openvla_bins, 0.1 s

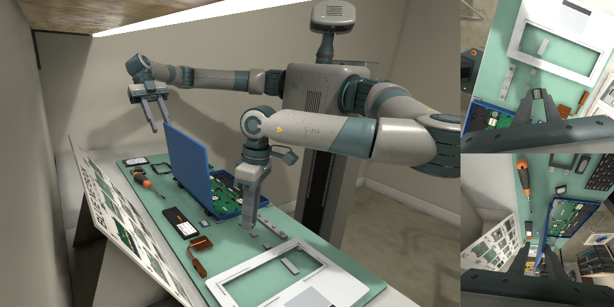R -227 -87 873, 40 87 -28, 83 -21 52, 38. L 49 173 676, -7 94 33, -44 27 -85, 26. Base. Camera 462, 6 -94 -34

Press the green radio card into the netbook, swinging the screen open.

119 134 124 131 129 124 76 126 121 146 127 133 130 0 128 128 128
